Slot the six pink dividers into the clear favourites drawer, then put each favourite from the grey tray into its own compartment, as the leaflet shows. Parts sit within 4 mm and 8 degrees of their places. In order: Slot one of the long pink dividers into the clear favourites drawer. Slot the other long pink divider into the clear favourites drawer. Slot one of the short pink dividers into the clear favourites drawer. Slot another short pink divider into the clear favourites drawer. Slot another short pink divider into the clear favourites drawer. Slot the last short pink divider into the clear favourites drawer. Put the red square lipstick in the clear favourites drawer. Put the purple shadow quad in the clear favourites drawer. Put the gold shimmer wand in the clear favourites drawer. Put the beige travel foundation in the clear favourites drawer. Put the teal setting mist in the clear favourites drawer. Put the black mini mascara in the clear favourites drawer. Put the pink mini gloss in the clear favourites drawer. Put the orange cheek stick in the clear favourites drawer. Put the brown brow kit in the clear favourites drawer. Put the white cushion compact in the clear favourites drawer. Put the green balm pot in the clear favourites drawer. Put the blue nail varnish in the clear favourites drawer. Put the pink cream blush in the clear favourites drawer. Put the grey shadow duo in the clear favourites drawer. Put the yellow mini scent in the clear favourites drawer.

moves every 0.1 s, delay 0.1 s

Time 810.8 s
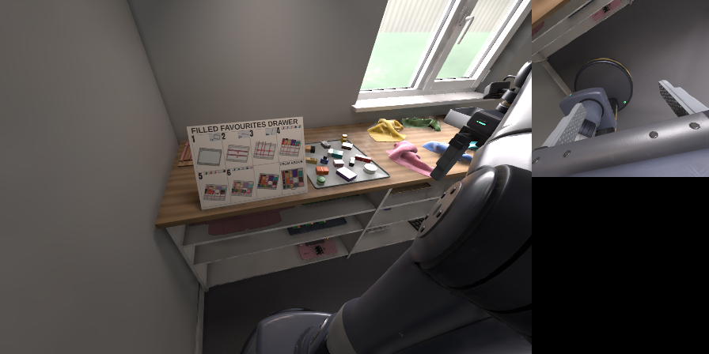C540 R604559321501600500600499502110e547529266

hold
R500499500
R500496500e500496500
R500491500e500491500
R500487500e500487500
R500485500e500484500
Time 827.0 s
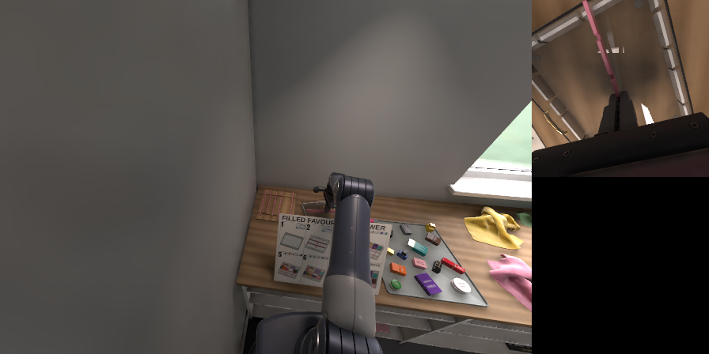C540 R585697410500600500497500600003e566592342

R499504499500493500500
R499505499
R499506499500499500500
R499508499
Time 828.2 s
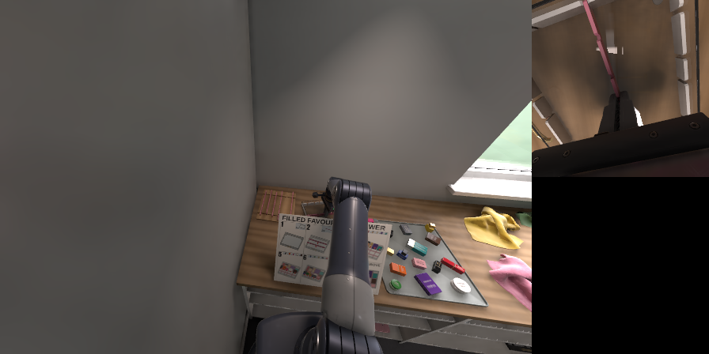C540 R585704411500600501485500599003e566597344

hold
hold
R501494499
R501485499
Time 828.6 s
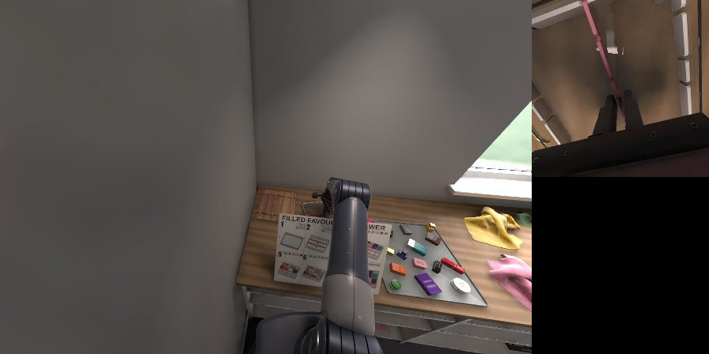C540 R585705410500600500485500599013e566597344

R500476499
R499471499
R492471501500506500505
R481475504500516500500
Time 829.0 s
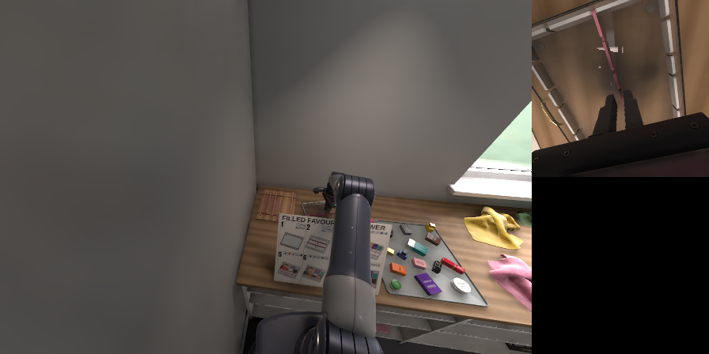C540 R584693411500600501488499599016e564589341

R470482507500525500500
R463490509500532500500
R459495510500535501500
R458497510500536501500
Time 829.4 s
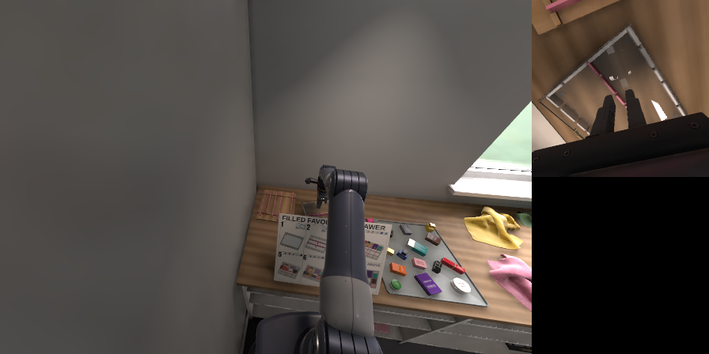C540 R571688414501600501527499596018e558586342

R459497510499536501500
R458497510499536501500
R458497510500536500500
R458497510500536500500
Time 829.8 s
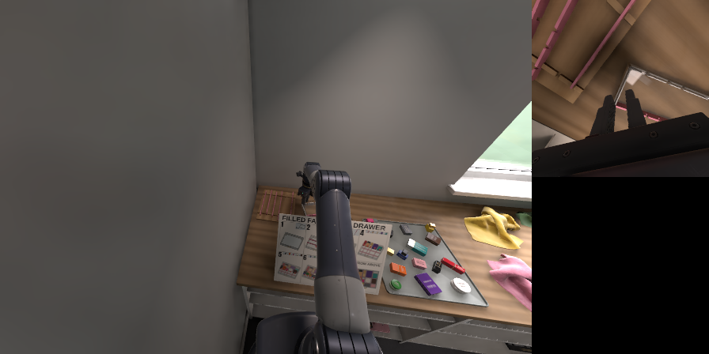C540 R552687419500600500573500568018e549587344

R459497510500535501500
R459497510500535501500
R460496510500535500500
R461497509500534500500
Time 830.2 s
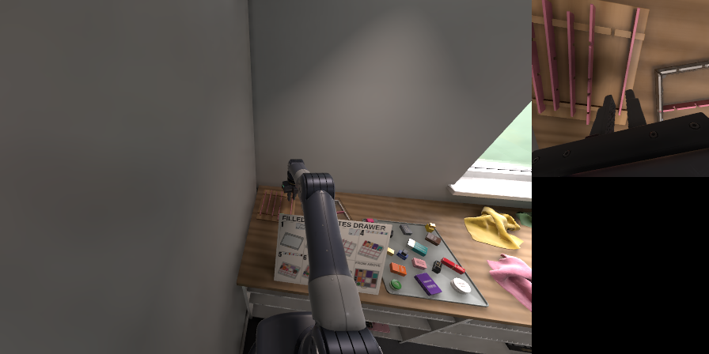C540 R534686423500600501598500521018e539591346

R469500507500528501500
R480507504500518501500
R491508502500509500500
R498504500
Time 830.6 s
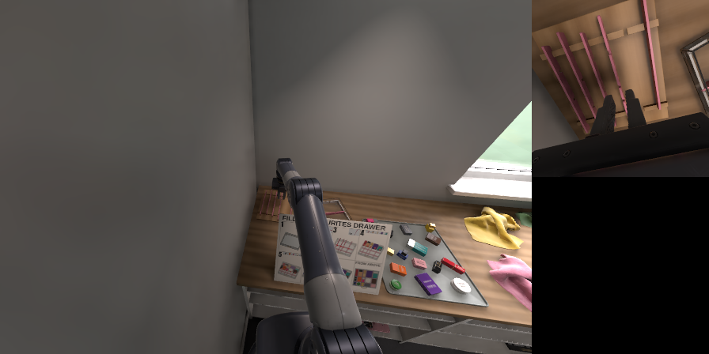C540 R522688426500600500599500485018e532598347

R500500499
hold
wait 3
R502499499
hold
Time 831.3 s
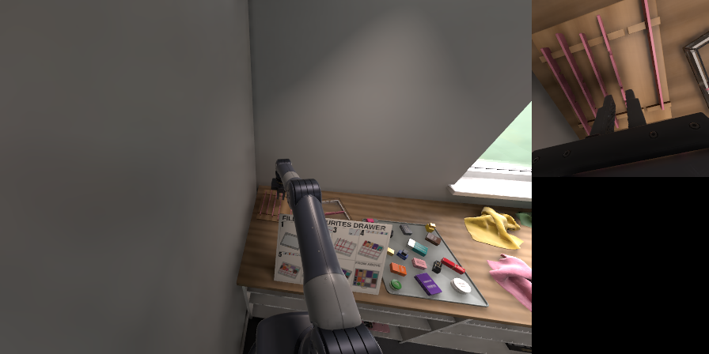C540 R521688426500600500599500484018e531599347

R501499499
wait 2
R500508499
R500517499
R500521499
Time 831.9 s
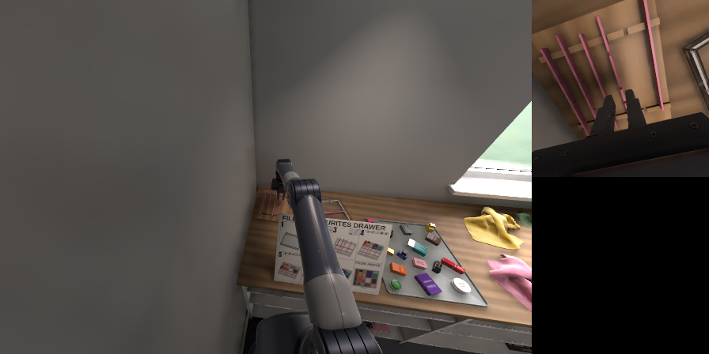C540 R522689426500600500599500484018e531600348

R500519499501500501500
R500517499
R501513499
R501512500
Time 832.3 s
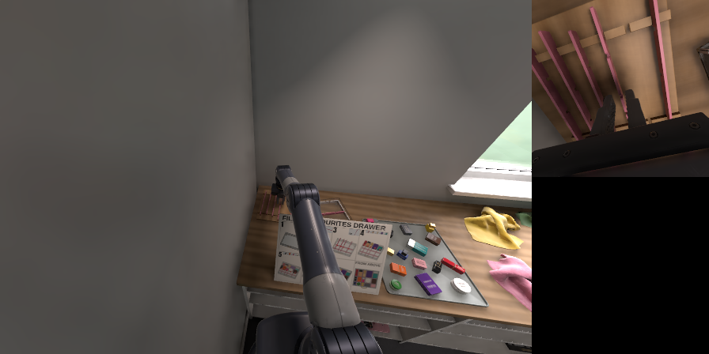C540 R521698426500600501599501484018e531605348

R501510500
hold
R500500499
hold
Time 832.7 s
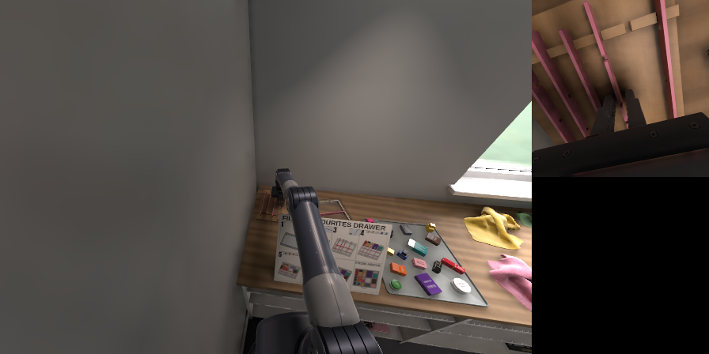C540 R522703426500600501599500484018e531609349

R500499499500500500482
hold
hold
R501499499
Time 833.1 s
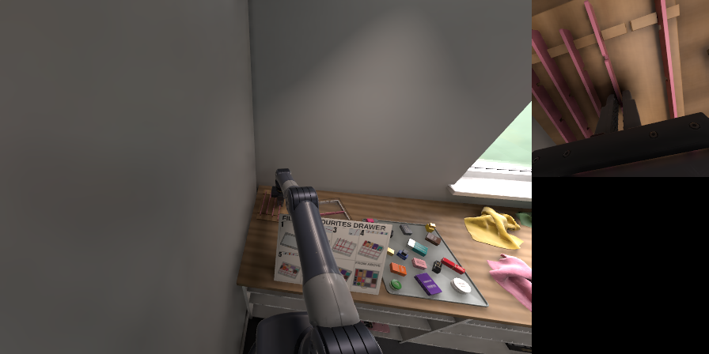C540 R521703426500600501599500484005e531609349

hold
hold
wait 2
R500487499
R501474499500501500500
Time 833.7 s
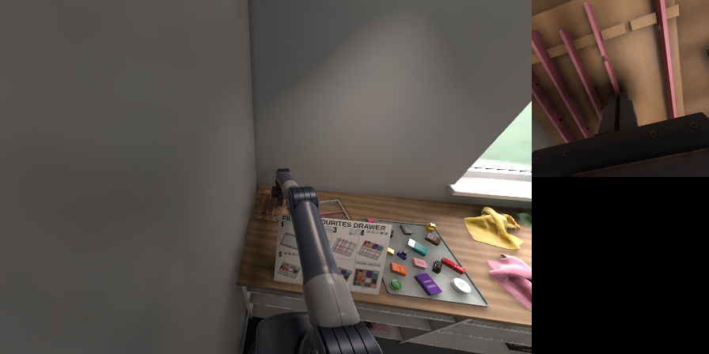C540 R521702426500600501599500484003e531609349

R505465497500502500500
R511464494500505500500
R528474486499512500500
R545488477499520500500
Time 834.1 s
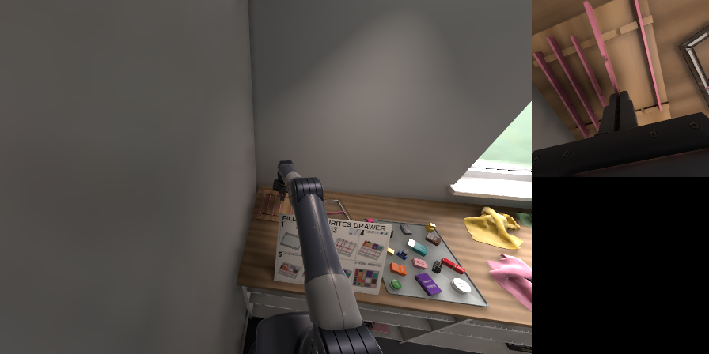C540 R525688424500600501598500478003e532597347

R554496473500524500500
R555498473500524500500
R555499473499525500500
R556500472499525500500
